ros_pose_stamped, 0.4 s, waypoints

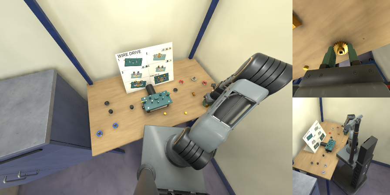R 395 -254 26, 0 0 -100, 3 -100 0, 35. Base. Head 5 60. Camera 7 172 716, 50 4 -86, 8 -100 0
pose: {position: {x: 0.3953, y: -0.2537, z: 0.0261}, orientation: {x: 1.000, y: 0.017, z: 0.000, w: 0.001}}
gripper: {position: 0.0355}
base: {forward: 0.0000, left: 0.0000, turn_left: 0.000}
head: {pan: 0.080, tilt: 1.041}

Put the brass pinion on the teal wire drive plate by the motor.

pose: {position: {x: 0.3953, y: -0.2537, z: 0.0241}, orientation: {x: 1.000, y: 0.021, z: 0.001, w: 0.001}}
gripper: {position: 0.0115}
base: {forward: 0.0000, left: 0.0000, turn_left: -0.001}
